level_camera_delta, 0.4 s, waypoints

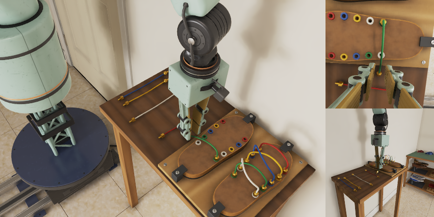R 82 693 526, -1 100 1, -82 0 -57, 23. Base. Camera 760, 0 75 66, 100 0 0

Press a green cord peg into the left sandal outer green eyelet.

R496516504502502501486 B500500500
